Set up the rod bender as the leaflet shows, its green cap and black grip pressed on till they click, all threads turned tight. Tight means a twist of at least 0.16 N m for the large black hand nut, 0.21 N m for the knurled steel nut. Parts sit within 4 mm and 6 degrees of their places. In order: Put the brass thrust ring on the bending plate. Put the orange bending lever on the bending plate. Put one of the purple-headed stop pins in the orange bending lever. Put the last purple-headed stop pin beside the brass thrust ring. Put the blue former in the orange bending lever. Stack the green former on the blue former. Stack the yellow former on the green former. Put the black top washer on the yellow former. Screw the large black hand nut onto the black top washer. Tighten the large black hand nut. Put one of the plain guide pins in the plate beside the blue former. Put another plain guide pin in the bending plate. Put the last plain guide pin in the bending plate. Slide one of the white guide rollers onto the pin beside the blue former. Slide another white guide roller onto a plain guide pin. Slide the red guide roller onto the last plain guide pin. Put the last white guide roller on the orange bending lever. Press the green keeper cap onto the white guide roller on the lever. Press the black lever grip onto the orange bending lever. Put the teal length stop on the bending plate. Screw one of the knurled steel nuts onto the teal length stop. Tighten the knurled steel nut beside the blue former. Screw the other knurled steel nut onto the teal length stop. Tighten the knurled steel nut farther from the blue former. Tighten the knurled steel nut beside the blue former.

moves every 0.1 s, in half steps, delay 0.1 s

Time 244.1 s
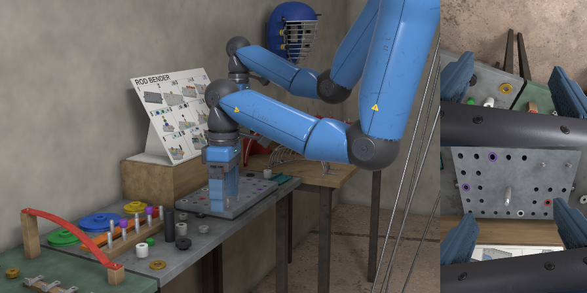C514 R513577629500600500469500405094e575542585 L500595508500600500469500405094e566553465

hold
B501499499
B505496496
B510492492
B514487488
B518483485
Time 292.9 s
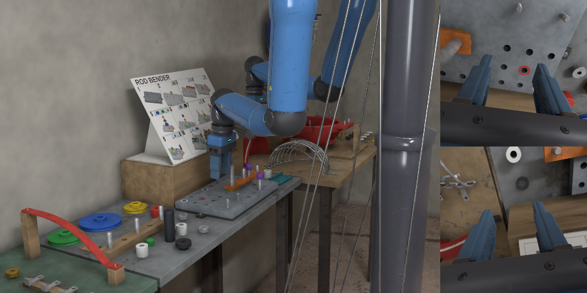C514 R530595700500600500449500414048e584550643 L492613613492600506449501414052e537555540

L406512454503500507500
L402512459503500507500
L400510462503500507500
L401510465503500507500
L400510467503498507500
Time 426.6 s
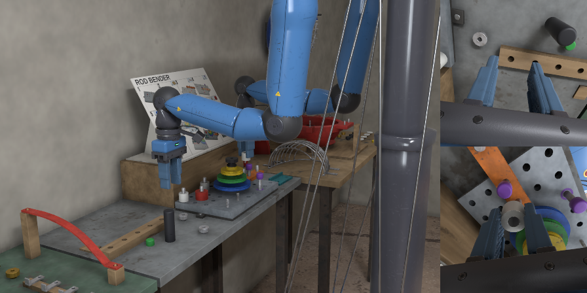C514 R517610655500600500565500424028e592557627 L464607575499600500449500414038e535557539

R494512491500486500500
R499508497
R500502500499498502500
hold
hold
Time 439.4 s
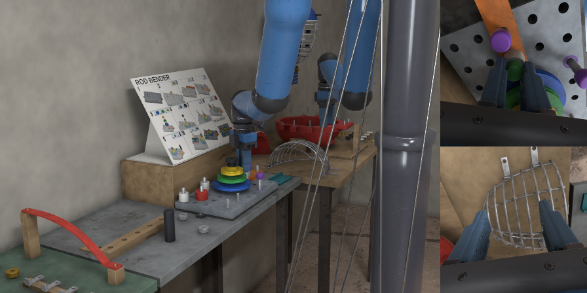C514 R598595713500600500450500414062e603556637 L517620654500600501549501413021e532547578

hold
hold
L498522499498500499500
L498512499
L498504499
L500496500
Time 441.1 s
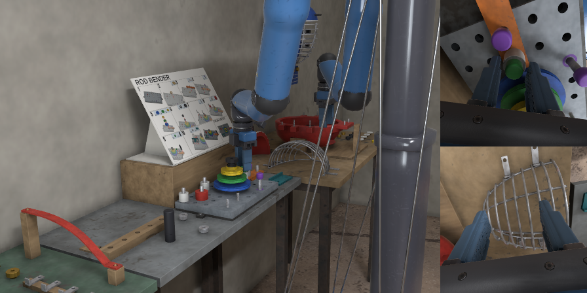C514 R598595713500600499450500414062e603556637 L517619654500600501549500413033e532548577

L500488500
L501470498
L499448494500510500500
L495430489500522500511
L483428467499530502500
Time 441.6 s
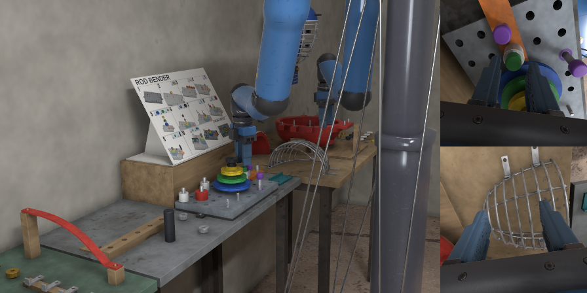C514 R598595714500600499450500414062e603556637 L516610654500600501544500410033e532549575

L470436444497532501500
L461454426498532499500
L452474413500530500500
L448492408500526500500
L449500406497522501500
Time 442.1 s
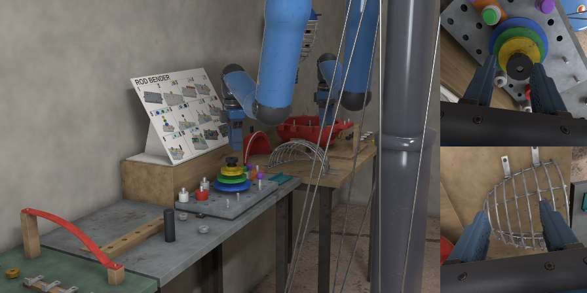C514 R598595714500600499450499414062e603556637 L506597636500600501517501401044e532554559

L449508406497520501500
L451512407500520500500
L451514407499522502500
L449514406499524502500
L449514406499522502500
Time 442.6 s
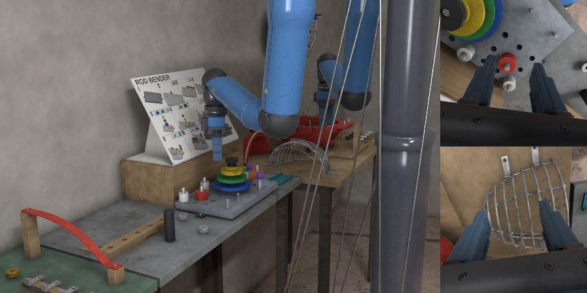C514 R598595714500600499450499414062e603556637 L493599610500600500496500400044e536557542

L450514409499522502500
L450514409499522502500
L449514406497520501500
L449514406497518501500
L448516408499516502500
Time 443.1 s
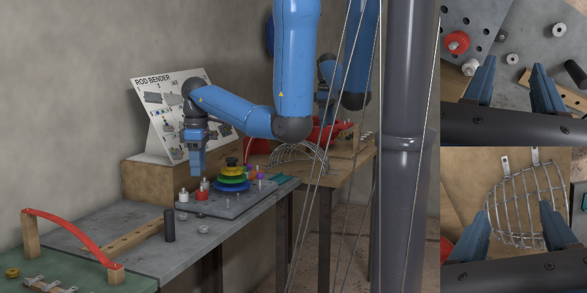C514 R598595714500600499450500414062e603556637 L479603584500600500476500403044e541557535

L450518409499516502500
L452518410500518500500
L453518416499522502500
L459520427499524502500
L475516455497520501500
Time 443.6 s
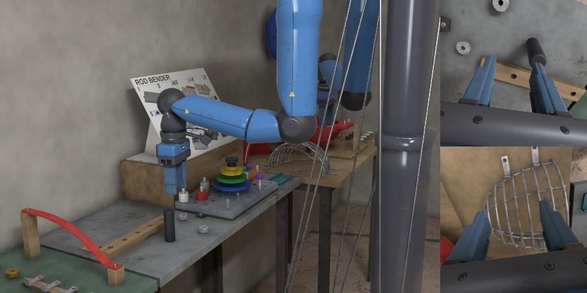C514 R598595714500600499450500414062e603556637 L466607560500600501458501409044e542557536

L487510479497516501500
L494506494
hold
hold
L500512500
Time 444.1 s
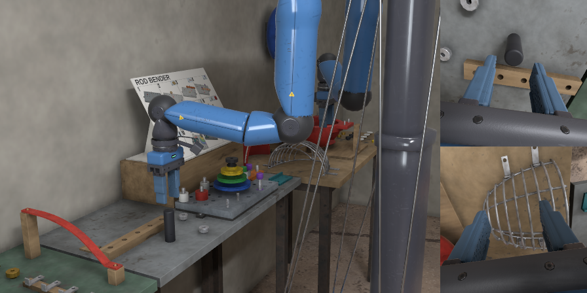C514 R598595714500600499450500414062e603556637 L463610555500600500450500414044e541557536

L500526500
L501540498
L501548498502500501500
L500544500
L500532500
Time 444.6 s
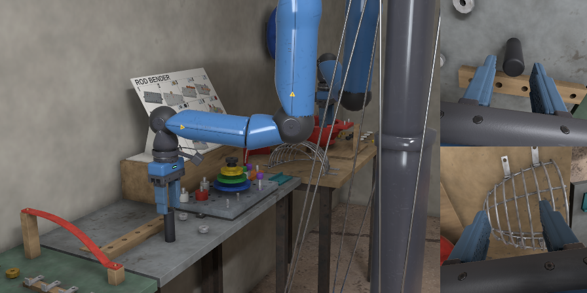C514 R598595714500600499450500414062e603556637 L464619555500600500450500414044e541557536

L500514500
hold
L500500500
L500500500500500500460
L500500500500500500460
L500500500500500500460
hold
